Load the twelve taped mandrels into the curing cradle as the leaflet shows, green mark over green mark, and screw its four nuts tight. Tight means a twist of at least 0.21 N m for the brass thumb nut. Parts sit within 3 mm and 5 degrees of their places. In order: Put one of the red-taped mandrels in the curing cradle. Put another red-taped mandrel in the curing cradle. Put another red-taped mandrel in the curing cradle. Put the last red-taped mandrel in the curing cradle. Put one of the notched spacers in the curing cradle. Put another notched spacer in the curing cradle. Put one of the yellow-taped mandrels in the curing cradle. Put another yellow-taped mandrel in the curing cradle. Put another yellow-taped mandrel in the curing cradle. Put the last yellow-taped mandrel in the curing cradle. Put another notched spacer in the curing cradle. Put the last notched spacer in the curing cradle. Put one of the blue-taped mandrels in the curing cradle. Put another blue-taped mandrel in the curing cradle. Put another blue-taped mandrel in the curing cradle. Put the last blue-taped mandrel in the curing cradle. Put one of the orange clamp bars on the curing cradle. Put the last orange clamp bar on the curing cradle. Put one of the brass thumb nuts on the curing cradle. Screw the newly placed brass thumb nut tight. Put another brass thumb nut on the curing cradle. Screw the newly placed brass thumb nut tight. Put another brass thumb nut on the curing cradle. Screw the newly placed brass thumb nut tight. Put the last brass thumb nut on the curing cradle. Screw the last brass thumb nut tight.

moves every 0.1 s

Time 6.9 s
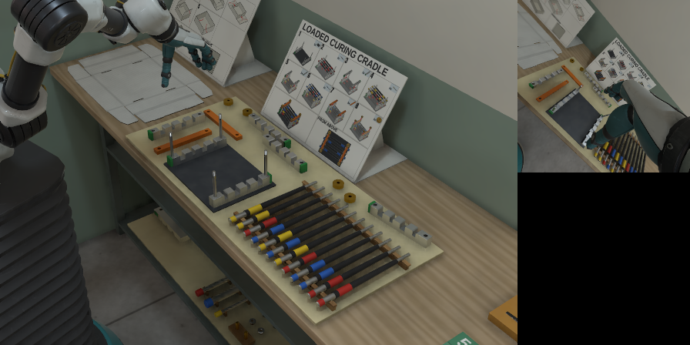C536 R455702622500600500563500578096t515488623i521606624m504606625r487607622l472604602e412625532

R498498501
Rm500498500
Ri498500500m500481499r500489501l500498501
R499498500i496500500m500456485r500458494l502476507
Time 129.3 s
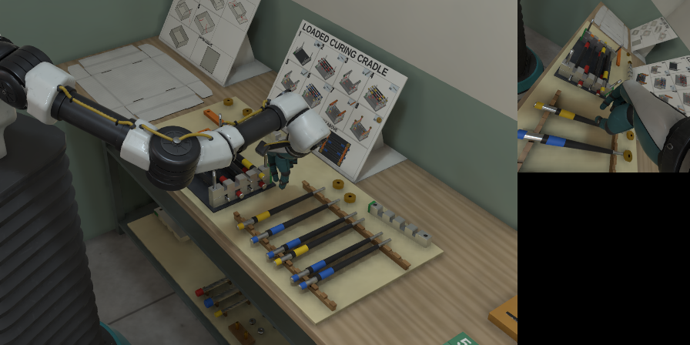C536 R510760591500600500454500589007t515531624i515562626m506544574r490540566l478539560e457698530

R493526488499486500500
R495523493500490500500
R496517497500493500500
R497508499
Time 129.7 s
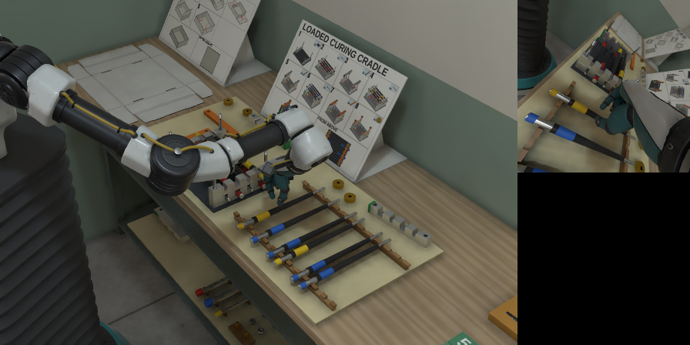C536 R509769589499600500442500582007t515531624i515562626m506544574r490540566l478539560e456706536

R498502500499498500500
hold
hold
hold
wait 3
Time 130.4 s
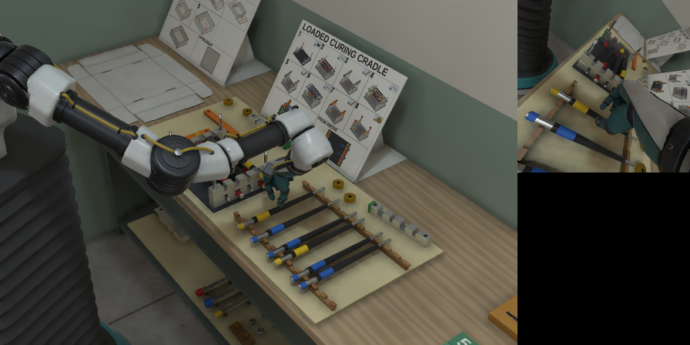C536 R509769589499600499441500581007t515531624i515562626m506544574r490540566l478539560e455707537

R497504499501501499500
R496510499
R496515499501500499500
R498515500
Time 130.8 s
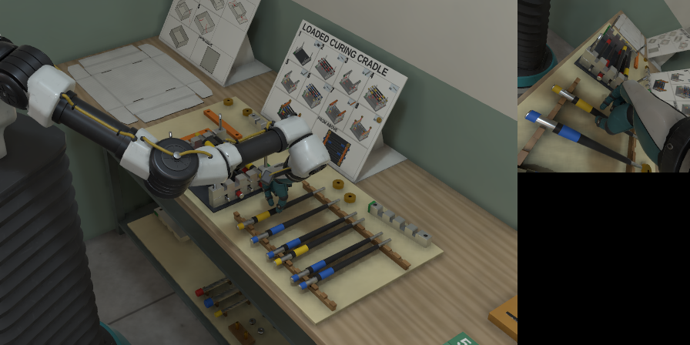C536 R508774588500600501442500581007t515531624i515562626m506544574r490540566l478539560e455708537

R498511501
R498505501
R498501500
hold
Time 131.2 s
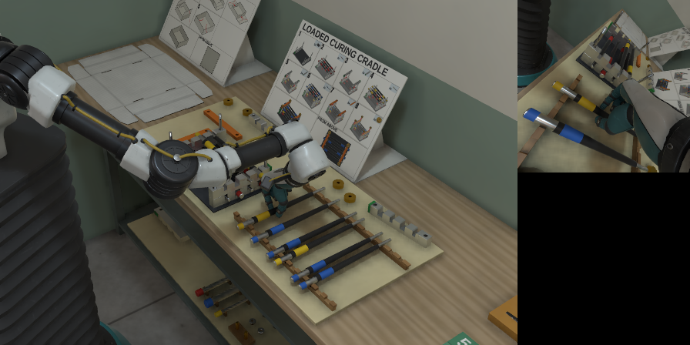C536 R508777589500600501442500581007t515531624i515562626m506544574r490540566l478539560e454711539

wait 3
Rt500504500i501494500
hold
Rt500504500i501494500
Ri500495498
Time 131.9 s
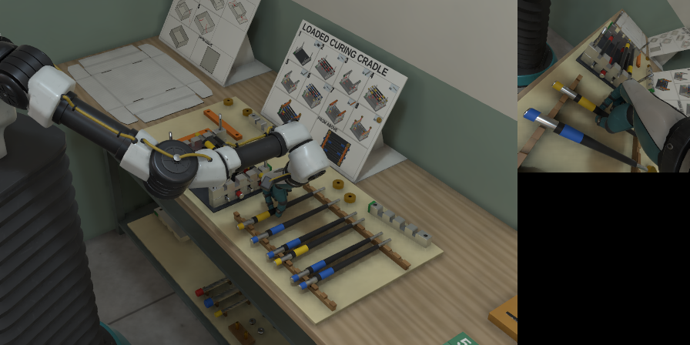C536 R508777589500600501442500581004t515533625i516559627m506544574r490540566l478539560e454711539

Rt500507497i501491496m500500498r500500498l501501498
Rt501512496i502487495m500500497r500500497
Rt501513496i502487495m500500497l501501497
Rm500500497r500500497
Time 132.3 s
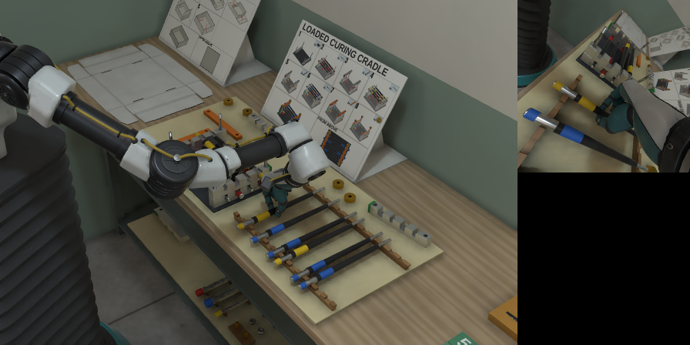C536 R508777589500600501442500581002t515534624i516558625m506544572r490540564l479540557e454711539

Rm500500497r500500497l500500498
Rm500500497l500500498
Rm500500497r500500497l500500498
hold
Rm500500497r500501497l500501498
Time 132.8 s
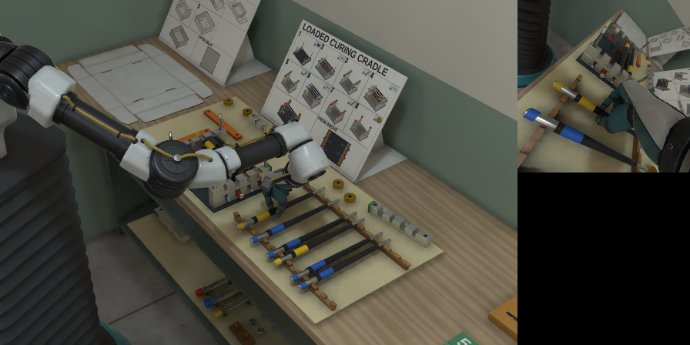C536 R508777589500600501442500581002t515534624i516558625m507544567r490540560l479540554e454711539

hold
Rm500500497r500501498l500501498
hold
Rm500501498r500501498l500501498
hold
R498495500
R498489500
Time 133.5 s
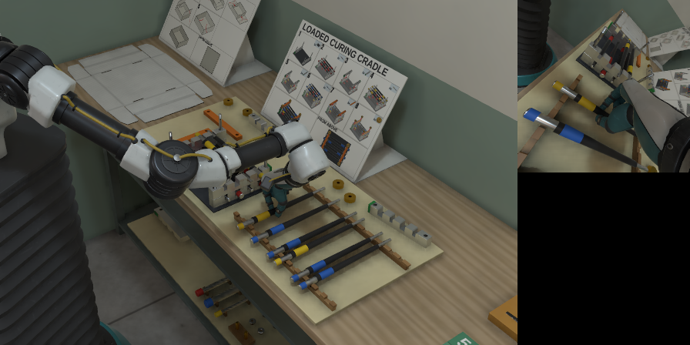C536 R508777589500600501442500581003t515534624i516558625m507545563r490542556l478542551e454711539

R498481500500501500500
R499471501500504500500
R499462505500509500500
R500458514500514500500
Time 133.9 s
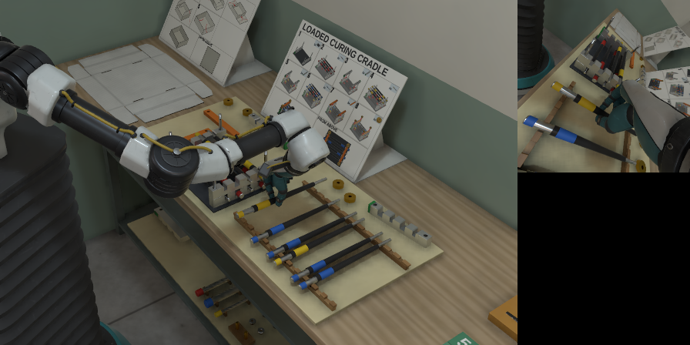C536 R508767590500600500447500585003t515534624i516558625m507545563r490542556l478542551e456703532

R500459522500517500500
R500464529500518500500
R499470532501519500500
R499476534501519500500
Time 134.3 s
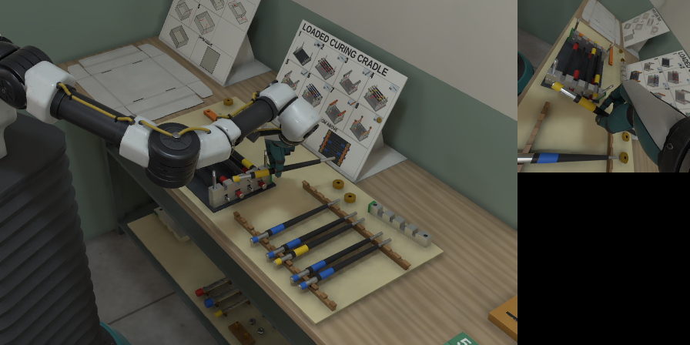C536 R509753600500600500470500595003t515534624i516558625m507545563r490542556l478542551e457694528

R498480534501519500500
R495484535500519500500
R493487534500519500500
R490490534500519499500
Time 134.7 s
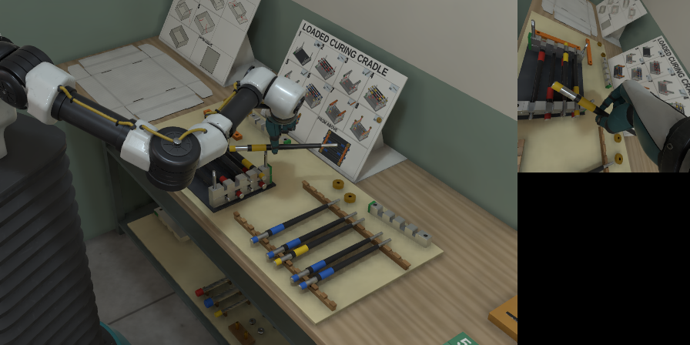C536 R507747615500600500496500600003t515534624i516558625m507545563r490542556l478542551e457700531

R487492532500519499500
R482493530501519500500
R478495528501519500500
R473497523500519500500
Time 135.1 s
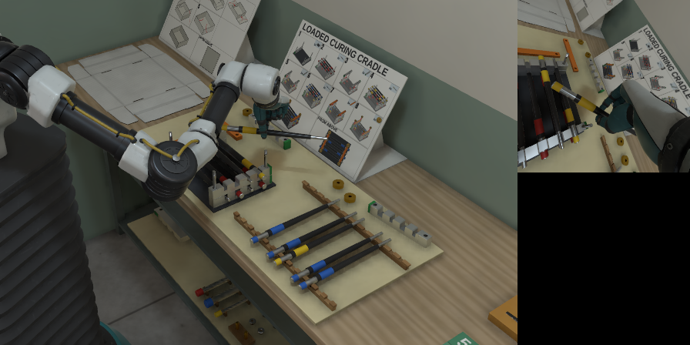C536 R501745627500600500523500597003t515534624i516558625m507545563r490542556l478542551e453712538

R469498519500519500500
R466498514500519499500
R464499510500519499500t502513495i502488496m500500499r500501500
R462499504500519500500
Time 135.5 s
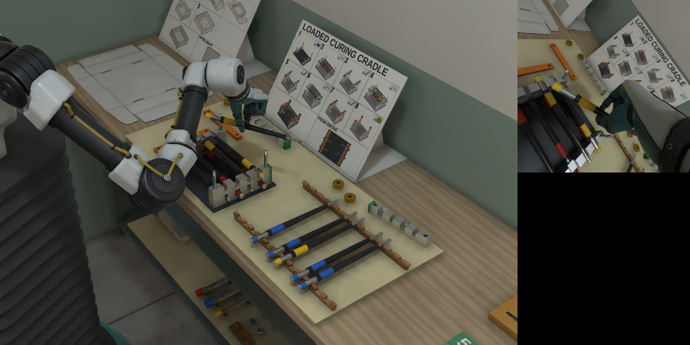C536 R488745633501600500549499587003t515534624i516558625m507545563r490542556l478542551e444726544

R460500500500519500500
R458500496500519500500
R456501494499518500500
R458502491499516500500
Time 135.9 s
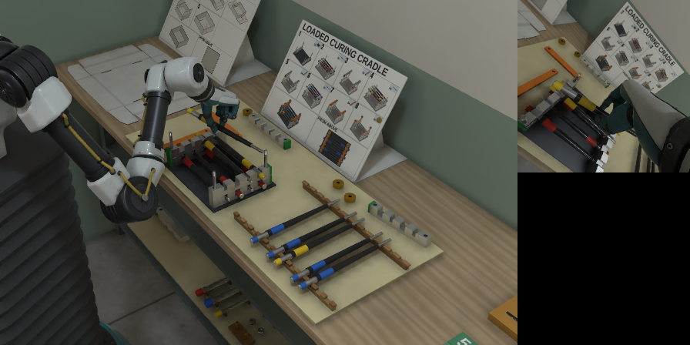C536 R471746632501600501571499571003t515534624i516558625m507545563r490543556l478542551e426742554

R463503491499513500500
R472505492499510500500
R480505494499506500500
R490503497499503500500
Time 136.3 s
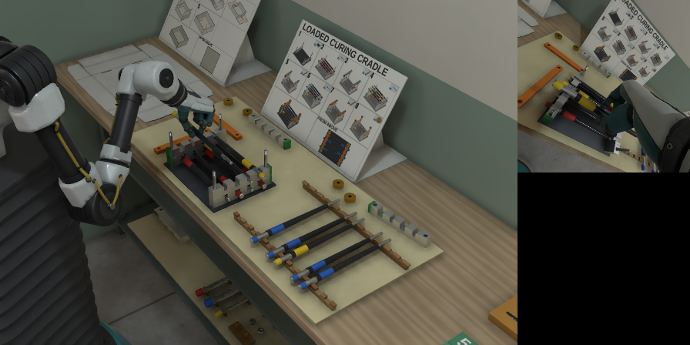C536 R459748629501600501581499559003t516534624i516558625m507545563r490543556l478542551e406751562

R496500499
hold
hold
hold
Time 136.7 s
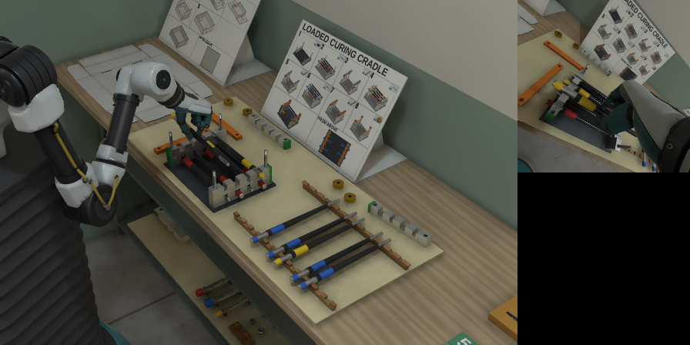C536 R458748628501600500581499558003t516534624i516558625m507545563r490543556l478542551e404751563

hold
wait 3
R499499501
R499500501
hold
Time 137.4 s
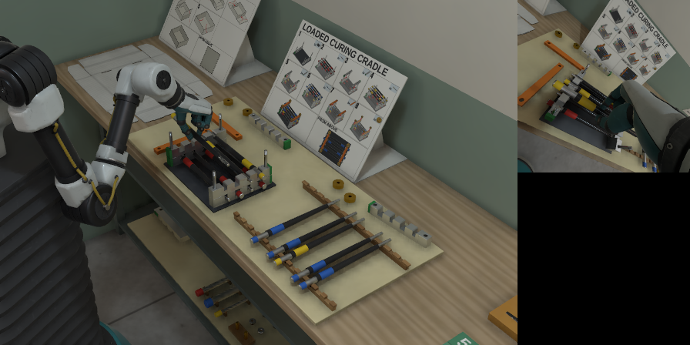C536 R458749628501600500581499558003t516534624i516558625m507545563r490543556l478542551e404751563

hold
hold
R498508501
R497519501500499501500
R497529501
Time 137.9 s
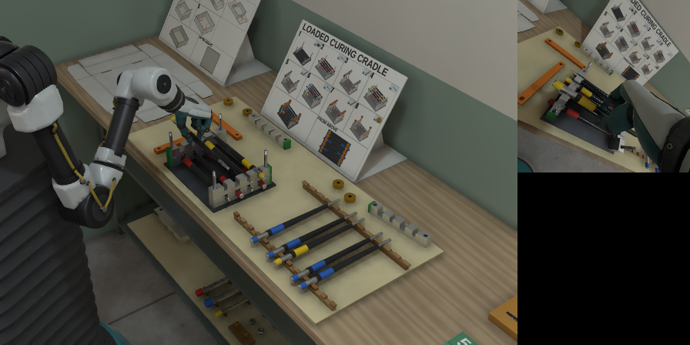C536 R458753629500600500581500559003t516534624i516558625m507545563r490543556l478542551e402752561

R499533500
R499532500
R499526500
R499518500
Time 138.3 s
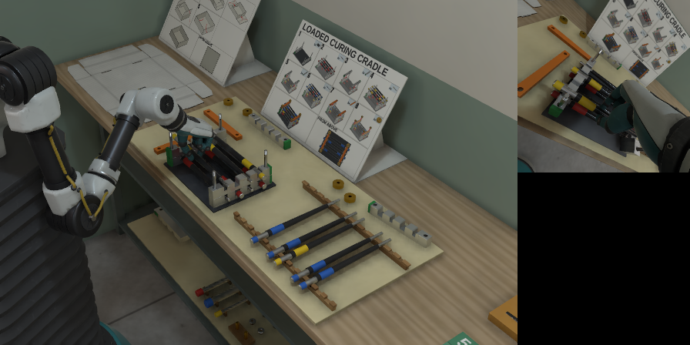C536 R458766629500600500581500559003t516534624i516558625m507545563r490543556l478542551e397753555

R499511500
hold
R499500501
hold
hold
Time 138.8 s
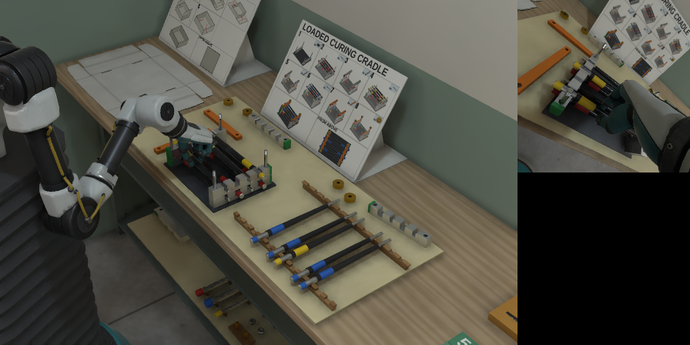C536 R458770629500600500581500559003t516534624i516558625m507545563r490543556l478542551e396753554

Rt501509497i502491497
Rt500503499i500497499
Rt500499500i500501500
Rt500497500i499503500
Rt500498500i500502500
hold
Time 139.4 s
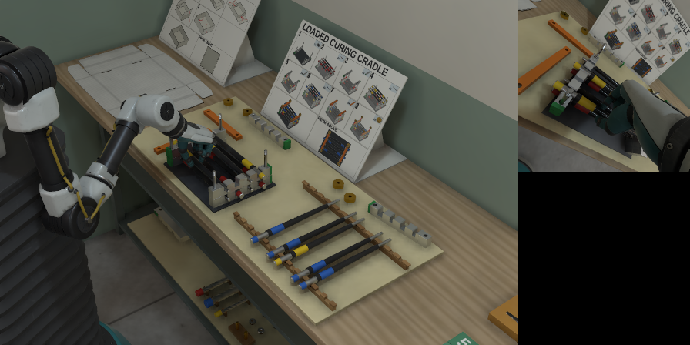C536 R458770629500600500581500559007t515531624i515561626m507545563r490543556l478542551e396753554

R499499500t500501500i500502500m500500501r500500501l500500501
Rt500500501m500499505r500500503l500498504
Rm500499504r500499503l500499503
Rm500500505r500498506l500499504
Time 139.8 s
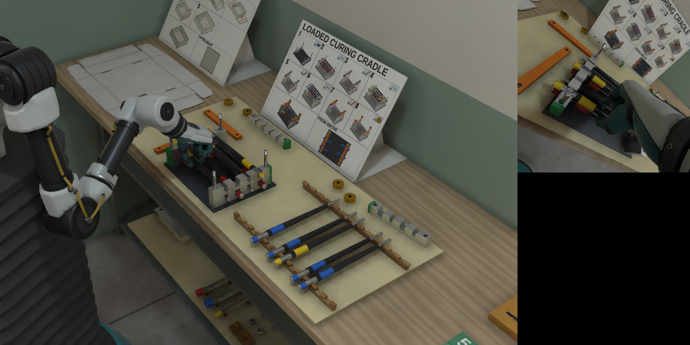C536 R458770629500600500581500559007t515531624i516563626m507544566r490542559l478540554e396753554

Rt500499500m500500503r500499504
R499497501t499500500i500499500m500498505r499500504l501498504
R499491501t499500500m499498504r500500502
R501484500t500501500m499499504r500500502l501499503
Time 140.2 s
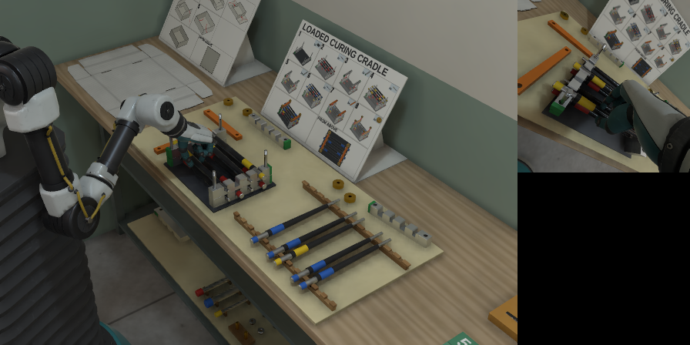C536 R458769629500600500581500559007t515531625i516563626m507543571r490541564l478539558e396753555

R510479494500504500500r500500502
R521480487499510500500r500500502
R533483480499515500500m500501501r500499501
R538488477500517500500t500499500
